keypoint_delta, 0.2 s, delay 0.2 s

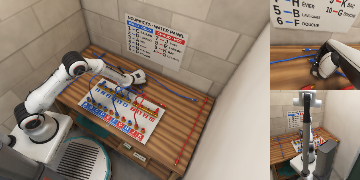R 7 1119 950, -10 89 45, 88 -13 46, 0, tips 25 49 155, 26 81 156, 9 61 100, -14 57 90, -30 56 80. Base. Camera 1124, 0 80 59, 100 0 0

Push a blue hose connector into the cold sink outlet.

R499490500503500502495501498t502525486i505478487m500500493r500501493l500502495 B500500500
